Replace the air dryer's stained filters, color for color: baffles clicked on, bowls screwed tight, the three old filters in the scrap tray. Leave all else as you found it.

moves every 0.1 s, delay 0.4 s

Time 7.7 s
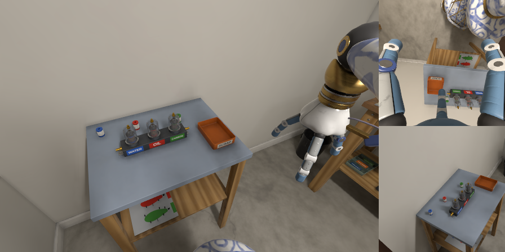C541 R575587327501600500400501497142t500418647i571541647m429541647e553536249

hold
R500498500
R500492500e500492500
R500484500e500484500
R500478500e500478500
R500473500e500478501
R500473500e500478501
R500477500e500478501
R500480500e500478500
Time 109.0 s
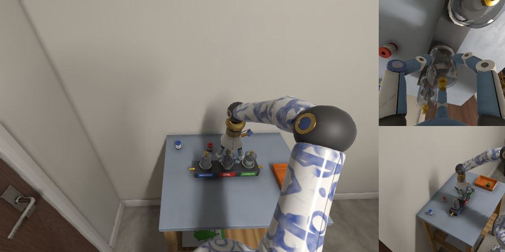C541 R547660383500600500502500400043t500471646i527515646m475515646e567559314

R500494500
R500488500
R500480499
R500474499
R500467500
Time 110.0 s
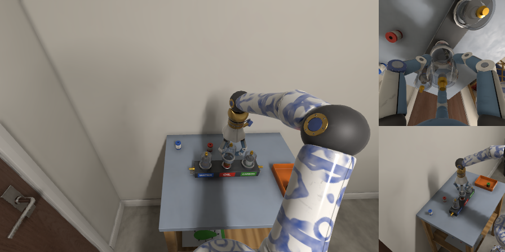C541 R547645382500600500509500400043t500471646i527515646m475515646e566554309

R501523457499512500500
R502531462499513500500
R502539471499514500500
R501543480499514500500
R500544488500513500500
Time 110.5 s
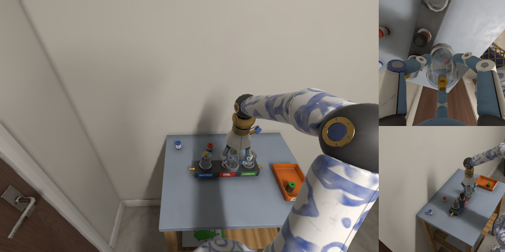C541 R548646363500600501492501400043t500471646i527515646m475515646e562543293

R500539493500511500500
R500530497500510500500
R500521499500509499500
R500512499500506499500
R500506499
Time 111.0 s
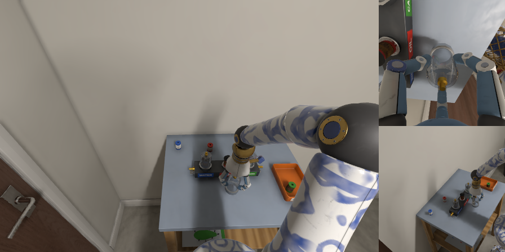C541 R548667353500600500469500405043t500471646i527515646m475515646e563546298

R500502500
hold
hold
R500500500500499500500t500514495i483489492m516489493
R500500500500498500500t500501500i499500500m501500500
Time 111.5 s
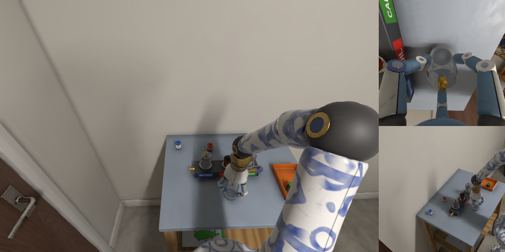C541 R548674353500600500460500408043t500471646i527515646m475515646e563549303

Rt500499500i501500500m499500500
Rt500499500i501500500m499501500
Rt500498500i501500500m499500500
R500500501500501500500t500498500i501501500m498501500
Rt500493500i505503500m493503500
R500499500500501500500i505503500
R500494499i503502500
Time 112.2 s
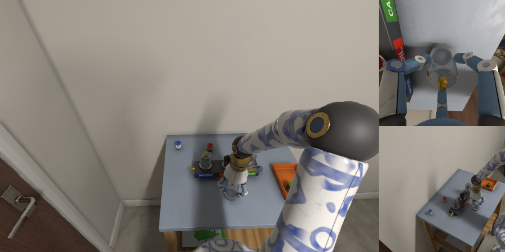C541 R548674353500600500462500408048t500468646i529517646m473516646e563549303

R500486500
R500477500
R501470502
R500465512
R499465525500499501500
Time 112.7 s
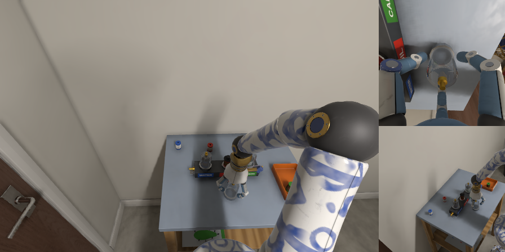C541 R548672353500600500461500408062t500461646i534519646m467519646e562547301

R498472538
R499479547
R499486549499499500500
R499492545
R499498534501499500500
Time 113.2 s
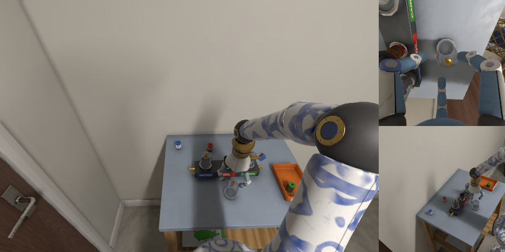C541 R548656360500600500461500408062t500461646i534520646m466519646e561545297

R499503523501499500500
R500503511
hold
hold
hold
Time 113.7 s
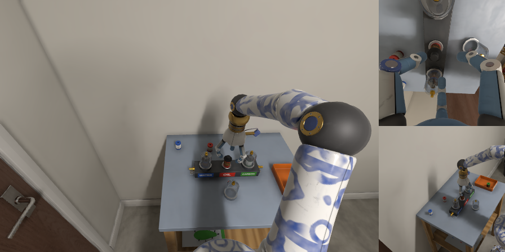C541 R547651381500600499462499407062t500461646i534520646m466519646e564554310

R500505500t500502500i498499500m502499500
R500510500t500505500i496498500m504498500
R500513500
R500513500t500505500i496498500m504498500
R500511500t500505500i496497500m504498500
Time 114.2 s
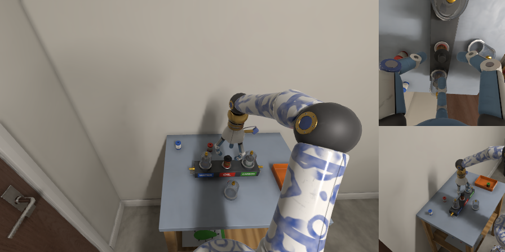C541 R547652383500600500463500407062t500461646i534520646m466519646e564555311

R500507500t500505500i496498500
R500504500t500505500i496498500m504498500
Rt500504500i496498500m503498500
Rt500504500i496498500m503498500
Rt500504500i496497500m503498500
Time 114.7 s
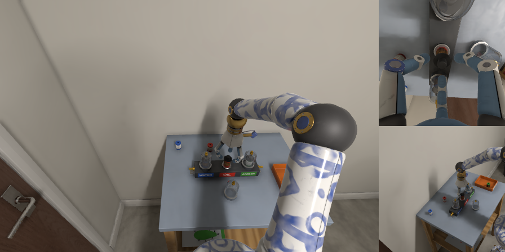C541 R547658383500600500463500407048t500469646i528516646m472517646e564557314

Rt500504500i496497500m503498500
Rt500504500i496498500m503498500
Rt500504500i496498500m503498500
Rt500504500i496498500m503498500
Rt500504500i496498500m503498500
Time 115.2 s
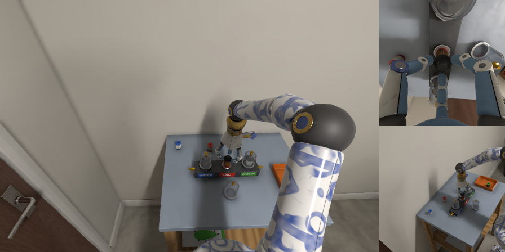C541 R547659383500600500463500407036t500475646i522513646m476514646e564557314

Rt500504500i496497500m503498500
Rt500504500i496497500m503498500
Rt500504500i496497500m504498500
Rt500504500i496498500
Rt500502500i499500500m504498500
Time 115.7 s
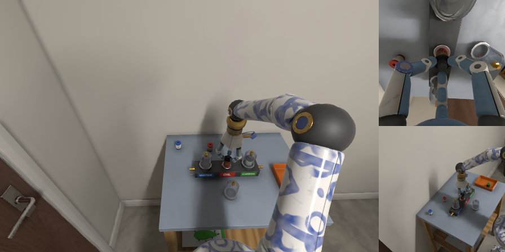C541 R547659383500600500463500407024t500482646i517510646m480511646e564557314

Rt500499500
Ri500500499m504498500
Rm504498500
Rt500506497i492495496m506496497
Rt500518491i477487486m520488486
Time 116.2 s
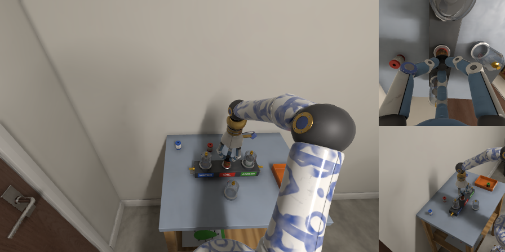C541 R547659383500600500463500407016t500485647i514508647m485508646e564557314

Rt500527483i467481474m530483474
R501499500t500522487i471484479m527485479
Ri472485479m526485480
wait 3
R501498500
hold
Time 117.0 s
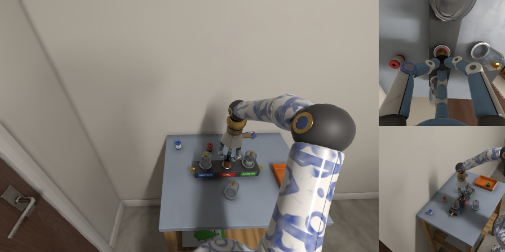C541 R548659383500600500463500407010t500488645i512507646m488507645e564557314

Rt500523486i470484477m528484478
Rt500525484i467482473m531482474
Rt500528481i465481469m534480470
R501497500t500529479i463480466m535480467
R501495500
R501492500t500529480
R500488500
R500485499t500526483i465481470m533480471
R500486500t500521487i471484477m527484478
R504483496500501500500t500520488i472485479m526485480
R511480489500503500500
R522482479500505500500
R532490469500506500500
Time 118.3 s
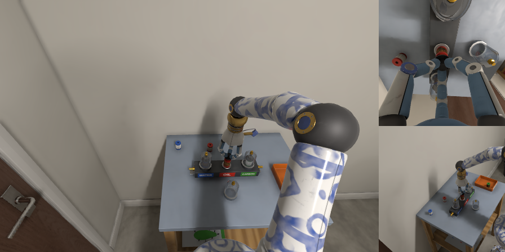C541 R548653383500600500463500407010t500488645i512507646m488507645e564555311

R539499464500506500500
R541505461499507500500t500523486i468483475m530483476
R538513464499507500500t500526483i466482470m533481472
R536523466499508500500t500521487i471485477m528484478
R530535472500508500500t500520488i472485479m526485480
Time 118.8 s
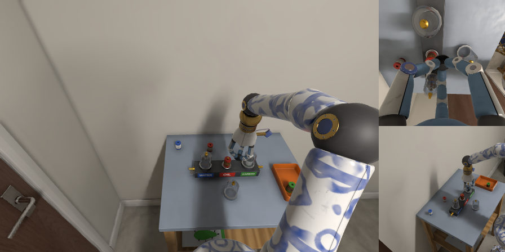C541 R560647371500600501455501411011t500488645i512507646m488507646e566547298

R521545480500508500500
R512550488499507499500t499523486i468483475m530483476
R505551494499506499500t499526483i466482470m533482472
R502543498500506499500t499529480i463480466m536480467
R500531499501506499500
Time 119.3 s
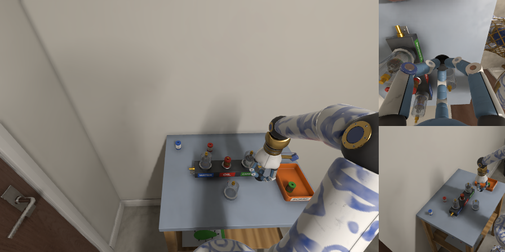C541 R577661356499600501443500418011t500488645i512507646m488507646e571547293

R500520500501505500500
R500511500500502500500
Rt499523485i468483473m531483475
R500500500t499520488i472485478m527485480
Rt499520488
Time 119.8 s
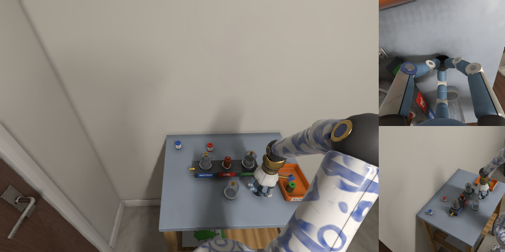C541 R578681354500600500435500424010t500488645i512507646m488507645e576555303

Rt499520488
hold
hold
R500500500
R499501500
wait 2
Rt499520488i471485478m527486480
Rt499520488
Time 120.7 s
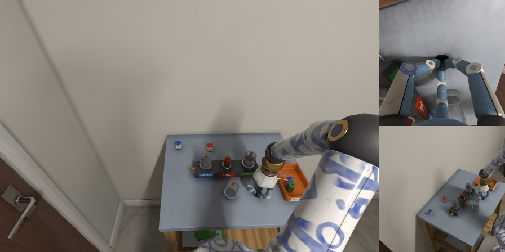C541 R578683354500600500435500424011t500488645i512507646m488507646e576556304

Rt499515492i477489485m521489486
R500500500500499500500t500505498i492496496m508496496
R500499500500498500500t500499500i501500500m500500501
Rt500499500i501500500m499500500
R500500500500500500500t500499499i501501499m499501499
R500500500500501500500t500498499i501501499m499501499
Rt500494500i505503500m496503500
R500500500500501500500t500488500i511506500m489506500
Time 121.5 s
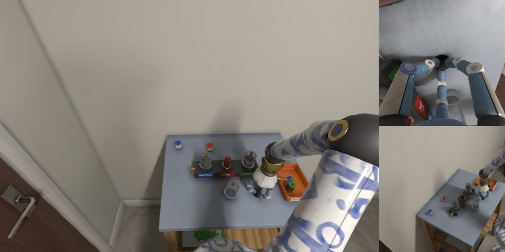C541 R578682354500600500436500423015t500485646i514508646m486508647e576555304

R500499500t500489501i510505501
R500497500500501500500t500492501m493504501
R500494500
R500491500
R500488500
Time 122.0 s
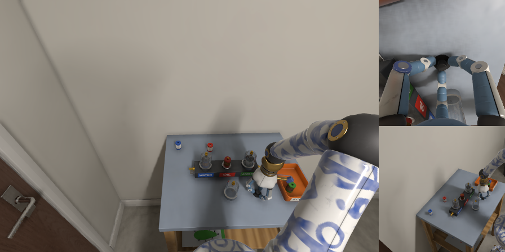C541 R578683354500600500435500424035t500475646i522513646m478513646e576555304

R500481500500498500500
R499473501500495500500
R496463504500494500500
R492456508500494500500
R486455514500493500500
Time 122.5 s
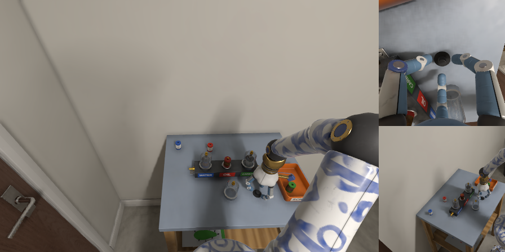C541 R578677354500600500435500424042t500471647i525514647m475515647e575552301

R479459520500493501500
R472467526500492501500
R468475531500492500500
R465484533499492500500
R463491535500493500500
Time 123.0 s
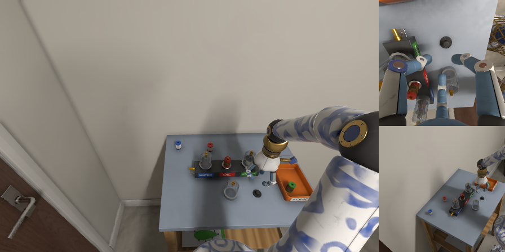C541 R573656359500600500445500417042t500471647i525514647m475515647e569546293

R464502535500493500500
R467512532500494500500
R476524523500494501500
R486531513501495501500
R494531504
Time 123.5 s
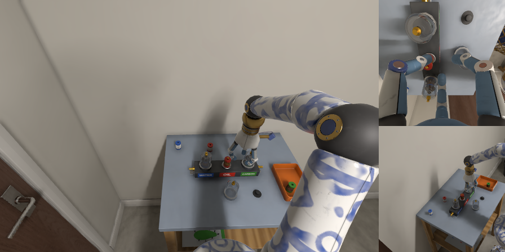C541 R555648376501600500456500410042t500471647i525514647m475515647e565550304

R498526501501499500500
R500519500
R501513500
hold
hold
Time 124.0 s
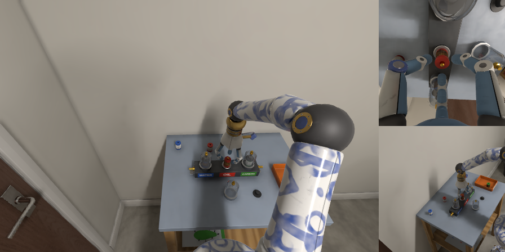C541 R547662383500600499463499407042t500471647i525514647m475515647e565558315

R500500500
hold
hold
hold
Rt500505500i496497500m505497500
hold
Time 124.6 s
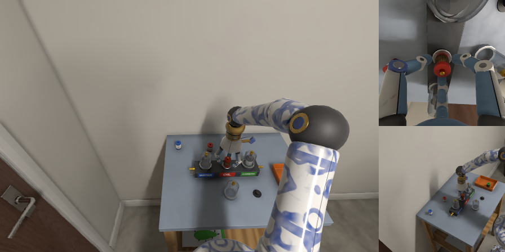C541 R547666383500600500463500407042t500471647i525514647m475515647e565560316

Rt500505500i496497500m505497500
Rt500505500i495498500m505497500
Rt500505500i495498500m505497500
Rt500505500i495498500m505497500
Rt500501499i498499499m502499499
Rt500505498i493496497m507496496
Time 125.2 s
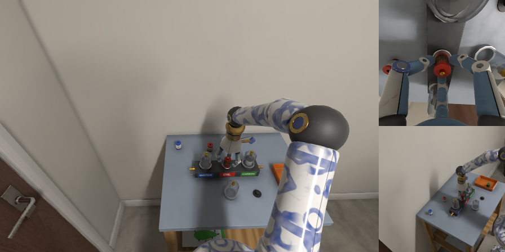C541 R547666383500600500463500407030t500477647i520511647m480511647e565560316

Rt500509496i488493494m512493493
Rt500511495i486492493m515492492
R500497500i487492493m514492493
R500493500
R500487500
R500481500
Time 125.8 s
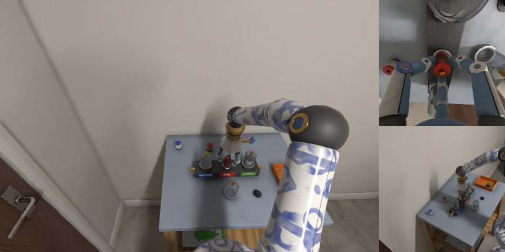C541 R547666383500600500463500407024t500480646i517510647m483510646e565560316

R500475500
R500470500
R502464499500501500500
R506456498500503500500
R517456496500505500500
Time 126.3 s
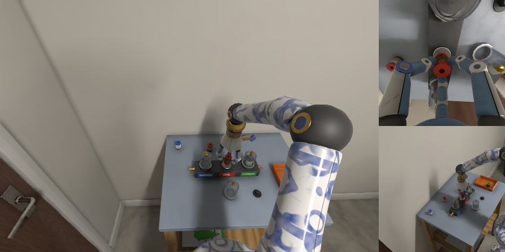C541 R547659383500600500463500407023t500481646i517510646m483510646e564557313

R532463492499507500500
R543478489499507500500
R550494488500507500500
R553506487500508500500
R554513486499509500500
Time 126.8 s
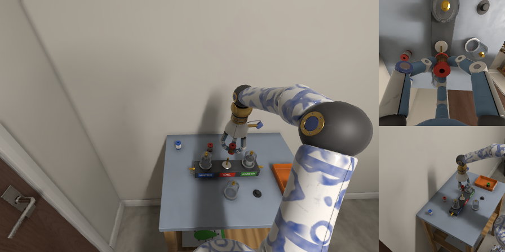C541 R552639382500600501458501409023t500481646i517510646m483510646e564550304

R553516487499508500500
R552517487500508500500
R552516487500509499500i488491493m513491493
R553516486500509499500
R552518487500508499500
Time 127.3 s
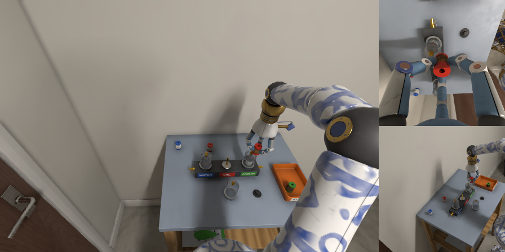C541 R579639375500600500445500416023t500481646i517510646m483510646e572550299

R551521487500508500500
R546525488501508500500
R540529490501508499500
R529529493500507499500
R516525496500506499500
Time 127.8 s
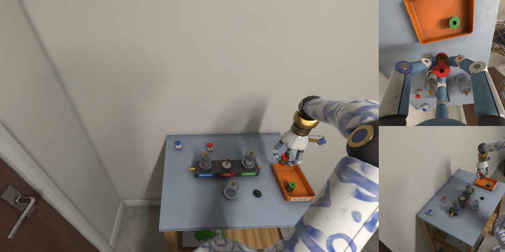C541 R606648368500600500433499425023t500480646i517510646m483509646e583555297

R507517498500505499500
R501507499
hold
hold
hold
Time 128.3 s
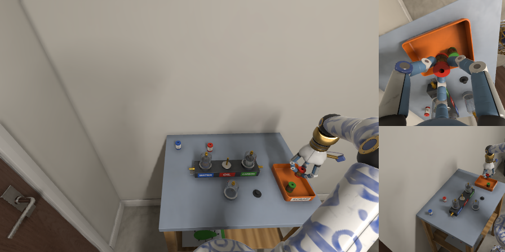C541 R622662364500600500424500434023t500480646i517510646m483509646e590562299

R500508500
R501517500
R501524500
R501527500
R500524500t500511495i489491494m512492494
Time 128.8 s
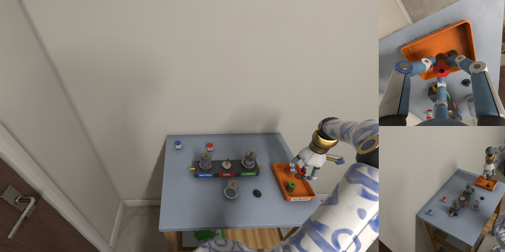C541 R622664364500600500424500435023t500480646i517510646m483509646e591563300

R500518500
R500511500
R500507499
R500504499
hold
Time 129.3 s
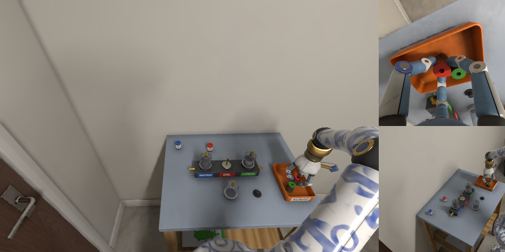C541 R622676364500600500424500435023t500480646i517509646m483509646e594568303

hold
R501500500500499500500t500506498i494496497m506496497
R500499500500498500500t500501500i499500500m501500500
Rt500499500i501500500m499500500
R500500500500500500500t500498500i501500500m499501500
R500500500500501500500t500498500i502500500m498501500
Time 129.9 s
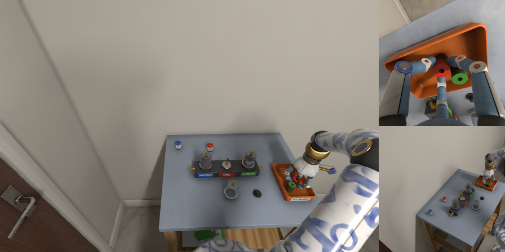C541 R622678364500600500424500435023t500480646i517509646m483509646e594569303

R500499500t500497500i502501500m498501500
R500495500500501500500t500495500i505503500m495503500
R500491500
R500485500
R500479500m498501500
